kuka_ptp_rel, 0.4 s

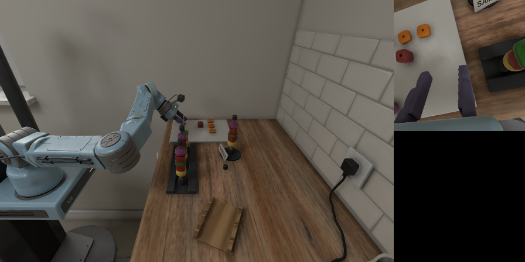R joints 21 82 103 112 98 -126 132, 610 201 103, 74 -4 -67, -6 -100 0, 40. Torso joints 497. Camera 668 -561 503, 0 87 -50, 100 0 1

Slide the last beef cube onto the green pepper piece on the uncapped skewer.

PTP_REL {A1 -12.50, A2 2.14, A3 -3.19, A4 -14.67, A5 -5.73, A6 1.00, A7 -1.17}
SET_torso({t1 -2.1})
